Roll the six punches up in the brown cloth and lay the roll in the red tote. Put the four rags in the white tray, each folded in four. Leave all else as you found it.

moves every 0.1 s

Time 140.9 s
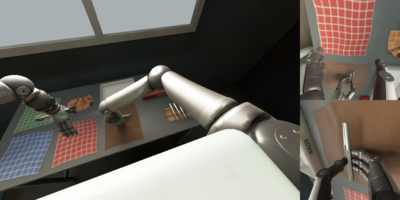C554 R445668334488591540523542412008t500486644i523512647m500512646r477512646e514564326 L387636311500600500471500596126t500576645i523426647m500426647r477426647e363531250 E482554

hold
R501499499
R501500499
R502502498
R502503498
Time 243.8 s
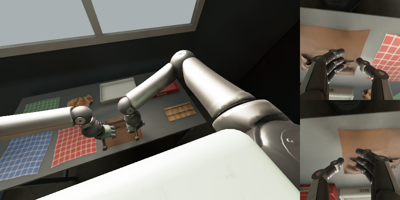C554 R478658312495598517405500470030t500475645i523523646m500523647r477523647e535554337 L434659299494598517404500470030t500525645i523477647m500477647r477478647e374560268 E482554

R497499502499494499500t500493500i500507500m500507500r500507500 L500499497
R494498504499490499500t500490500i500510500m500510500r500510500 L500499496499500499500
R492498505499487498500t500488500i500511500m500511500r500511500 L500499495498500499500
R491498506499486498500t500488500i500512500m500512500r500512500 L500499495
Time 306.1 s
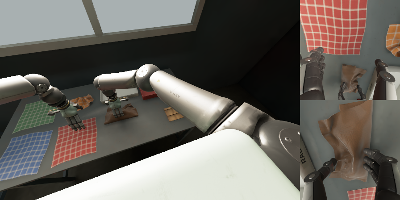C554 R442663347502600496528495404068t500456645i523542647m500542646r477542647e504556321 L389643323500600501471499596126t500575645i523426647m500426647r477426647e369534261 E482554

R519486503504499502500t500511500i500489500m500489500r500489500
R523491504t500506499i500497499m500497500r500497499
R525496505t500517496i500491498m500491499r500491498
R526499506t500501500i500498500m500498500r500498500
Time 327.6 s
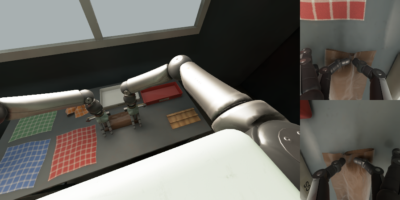C554 R472671340500600500530500405015t500481643i523599632m500514644r477599632e534559336 L422672326500600500470500596005t500515642i523405636m500492642r477410639e384554282 E482554

Rt500507498i500494505m500491498r500494505 Lt500501502i500507505m500495503r500498499
Rt500503500i500494505m500499501r500494505 Li500502501r500496497
Rt500500501i500493505m500503502r500494505 Li500497498m500496502r500495496
R501500499t500506499i500494504m500494498r500496503 Lt500495499i500496497m500506499r500495496
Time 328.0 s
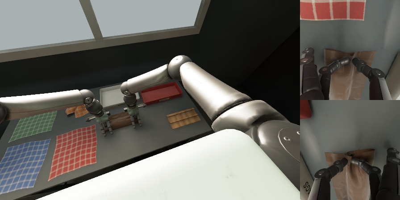C554 R472671340500600500530500405006t500485643i523592638m500509643r477593637e534559336 L422672326500600500470500596007t500515643i523407637m500490644r477407637e384554282 E482554

R501501499t500517493i500497502m500478488r500499500 L501502498t500484493i500499499m500522489r500498499
R501502499t500527485i500496502m500465475r500500499 Lt500474486m500535477r500503502
R501502499t500526485i500494503m500466476r500498501 Lt500473484i500505503m500535474r500506504
Ri500494504r500493504 L501502499i500507504r500506504
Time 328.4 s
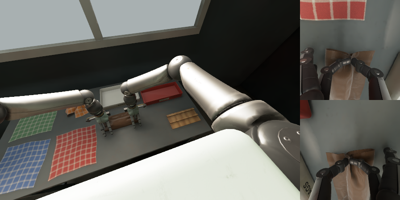C554 R472672340500600500530500405000t500489642i523586641m500506642r477591638e534559336 L422672326500600500470500596000t500511642i523409638m500494642r477409638e384554282 E482554

Ri500493504 Li500507504r500507504
R502503498i500494503r500493504 Li500507504r500506504
Ri500497501r500493504 Li500507504r500506503
Ri500498501r500494503 L501503499i500507503r500505503
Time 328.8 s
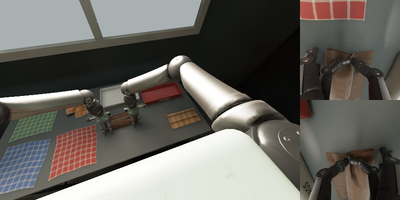C554 R472672340500600501530501405000t500489642i523580644m500506642r477582643e534559336 L422672326500600500470500596000t500511642i523418643m500494642r477416643e384554282 E482554

Ri500498501 L501503498r500503501
R502502498i500497501r500497501 Li500503501r500503501
Rr500498501 L501502498
R502503498 L501502497r500504501
R502503497 Lr500503501
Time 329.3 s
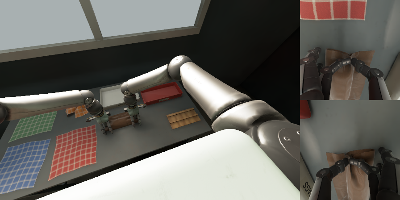C554 R472672340500600501530501405000t500489642i523578645m500506642r477579645e534559336 L422672326500600500470500596000t500511642i523422645m500494642r477420644e384554282 E482554

hold
R502502497 L501502497
R502502497 L501503497
R502503497 L501503497
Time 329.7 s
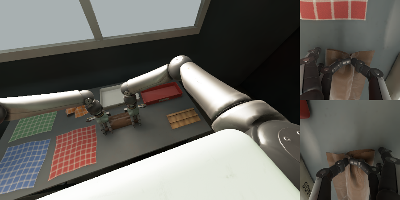C554 R472672340500600501530501405000t500489642i523577645m500506642r477578645e534559336 L422672325500600500470500596000t500511642i523422645m500494642r477422645e384554281 E482554

L501502497
hold
hold
L501503498
R502502498
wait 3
R502500497 L501500497
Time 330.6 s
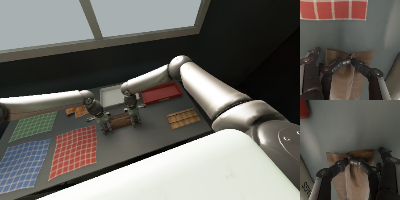C554 R472672339500600501530500405000t500489642i523577645m500506642r477578645e534559336 L422672325500600500470500596000t500511642i523422645m500494642r477422645e384554281 E482554

R502497497 L501497496
R501495498t500526485 L501495497
R501493498 L501494498
R501493497 L502493497
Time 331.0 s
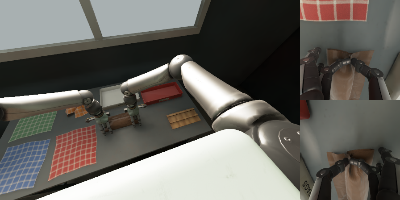C554 R473670338500600500530500405000t500489642i523577645m500506642r477578645e535558336 L423671324500600500470500596000t500511642i523422645m500494642r477422645e383553280 E482554

R502493497 L502493497
R502493498m500465475 L502493498
R502493498 L502493498
R501493497 L502493497
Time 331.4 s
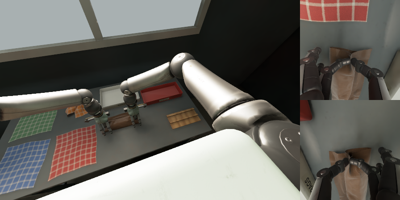C554 R473667338500600500530500405000t500489642i523577645m500506642r477578645e536557336 L423668323500600500470500596000t500511642i523422645m500494642r477422645e382552280 E482554

R501494496 L501493496
R501494496 L501494496
R502494496 L502494496
R502494497 L502494496
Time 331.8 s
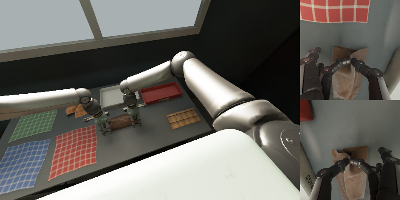C554 R473665337500600500530500405000t500489642i523577645m500506642r477578645e537555337 L423666322500600500470500596000t500511642i523422645m500494642r477422645e381550279 E482554

R502494497 L502494497
R502494497 L502494497
R502494496 L502493497
R502493496 L502493496
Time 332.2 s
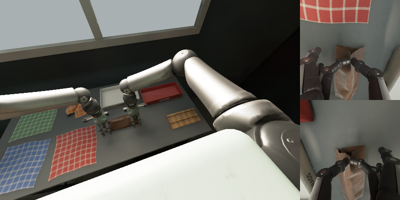C554 R474663335500600500530500405000t500489642i523577645m500506642r477578645e537554337 L424663321500600500471500596000t500511642i523422645m500494642r477422645e381549278 E482554

R502494497 L501494496
R501496498
hold
hold
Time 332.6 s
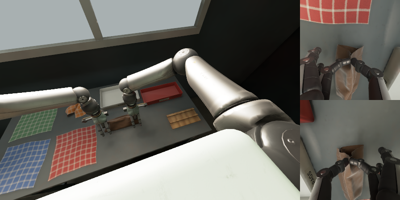C554 R474661335500600500530500405000t500489642i523577645m500506642r477578645e538553337 L424662320500600500470500596000t500511642i523422645m500494642r477422645e380548278 E482554

hold
hold
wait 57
R501502499 L501502500
R501506500 L501505500
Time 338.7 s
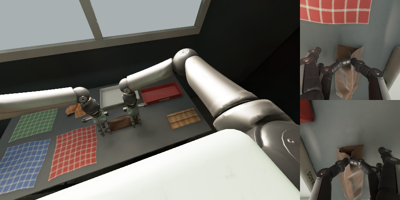C554 R474662335500600500530500405000t500489642i523577645m500506642r477578645e538553337 L424663320500600500470500596000t500511642i523422645m500494642r477422645e380548278 E482554

R501507500 L501507500
R501507501 L501507500
R501507501 L500506501
R500507501 L500506501500500499500
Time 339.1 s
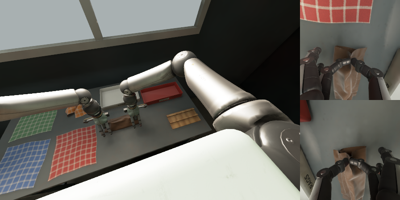C554 R474665335500600500530500405000t500489642i523577645m500506642r477578645e537556337 L424666321500600500470500596000t500511642i523422645m500494642r477422645e381550278 E482554

R500506501498500500500 L500506502499500499500
R500506503497500499500 L500506503498500499500
R500505504496500499500 L500505504496500499500
R499505505496500499500 L499504505495500499500
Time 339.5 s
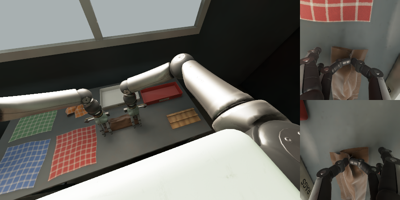C554 R473668336501600496530496405000t500489642i523577645m500506642r477578645e536558336 L423669322502600496470504595000t500510642i523422645m500494642r477422645e383552280 E482554

R499505505496500499500 L499504505495500499500
R500504504496500498500 L499504505496500499500
R500502502497500499500
Rt500526484 L500500500
